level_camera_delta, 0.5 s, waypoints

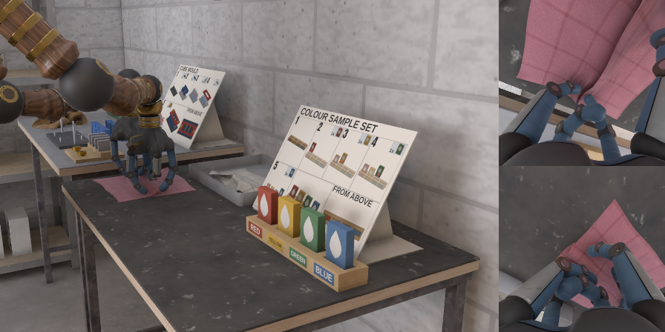R -281 468 1528, 0 100 0, -46 0 89, 0, tips 0 24 142, 27 0 179, 0 -23 100, -28 0 179. L -370 467 1696, -1 100 0, 21 0 -98, 94, tips 0 139 161, 16 0 179, 0 26 113, -19 0 181. Base. Camera 487, 0 26 97, 100 1 0

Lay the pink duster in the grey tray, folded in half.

R500502500500500500500t500506491i500500500m500500506r500500500 L501502500500500500501t500499501i487500495m500500501r516500494 B500500500
